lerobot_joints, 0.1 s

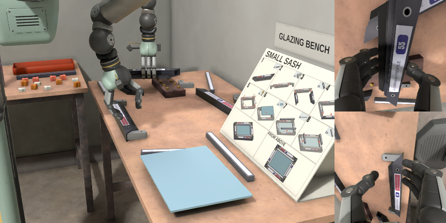R joints 95 6 -124 139 -75 -35 41, 318 -81 107, 29 0 -96, -96 -2 -29, 50, tips 0 -34 145, 23 33 146, 0 33 147, -23 33 147. L joints 96 55 -123 91 -63 2 20, 517 402 82, 0 2 -100, 27 96 2, 49, tips 0 35 144, 23 -31 147, 0 -31 147, -23 -31 146. Torso joints 806. Base. Camera 85 -1267 548, 28 89 -35, 95 -30 -1
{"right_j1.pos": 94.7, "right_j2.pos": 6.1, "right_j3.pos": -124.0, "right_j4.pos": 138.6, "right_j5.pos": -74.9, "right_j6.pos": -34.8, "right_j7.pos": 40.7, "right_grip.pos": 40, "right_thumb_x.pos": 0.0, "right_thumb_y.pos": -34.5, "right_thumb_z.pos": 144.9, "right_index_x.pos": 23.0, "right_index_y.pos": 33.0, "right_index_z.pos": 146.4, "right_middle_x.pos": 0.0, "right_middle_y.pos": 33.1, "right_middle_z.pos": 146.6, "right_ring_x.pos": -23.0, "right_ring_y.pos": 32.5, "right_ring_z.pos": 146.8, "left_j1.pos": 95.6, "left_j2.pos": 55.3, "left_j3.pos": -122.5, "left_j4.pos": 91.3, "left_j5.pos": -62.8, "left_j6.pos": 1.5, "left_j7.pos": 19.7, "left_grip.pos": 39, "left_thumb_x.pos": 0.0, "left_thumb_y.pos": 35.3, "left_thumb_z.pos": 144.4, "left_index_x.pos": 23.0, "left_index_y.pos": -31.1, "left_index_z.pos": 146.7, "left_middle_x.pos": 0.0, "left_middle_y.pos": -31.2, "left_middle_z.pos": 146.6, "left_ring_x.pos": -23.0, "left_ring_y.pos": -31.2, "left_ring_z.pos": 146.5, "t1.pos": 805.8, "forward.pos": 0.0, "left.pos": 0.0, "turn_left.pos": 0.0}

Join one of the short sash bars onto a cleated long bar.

{"right_j1.pos": 94.7, "right_j2.pos": 6.1, "right_j3.pos": -124.1, "right_j4.pos": 138.7, "right_j5.pos": -74.9, "right_j6.pos": -35.0, "right_j7.pos": 40.7, "right_grip.pos": 40, "right_thumb_x.pos": 0.0, "right_thumb_y.pos": -35.2, "right_thumb_z.pos": 144.9, "right_index_x.pos": 23.0, "right_index_y.pos": 33.1, "right_index_z.pos": 146.4, "right_middle_x.pos": 0.0, "right_middle_y.pos": 33.2, "right_middle_z.pos": 146.6, "right_ring_x.pos": -23.0, "right_ring_y.pos": 32.7, "right_ring_z.pos": 146.8, "left_j1.pos": 95.8, "left_j2.pos": 54.9, "left_j3.pos": -122.5, "left_j4.pos": 92.1, "left_j5.pos": -63.0, "left_j6.pos": 1.3, "left_j7.pos": 18.9, "left_grip.pos": 27, "left_thumb_x.pos": 0.0, "left_thumb_y.pos": 8.5, "left_thumb_z.pos": 136.6, "left_index_x.pos": 23.0, "left_index_y.pos": -15.5, "left_index_z.pos": 143.3, "left_middle_x.pos": 0.0, "left_middle_y.pos": -15.6, "left_middle_z.pos": 143.2, "left_ring_x.pos": -23.0, "left_ring_y.pos": -16.3, "left_ring_z.pos": 143.3, "t1.pos": 805.9, "forward.pos": 0.1, "left.pos": 0.3, "turn_left.pos": 0.0}
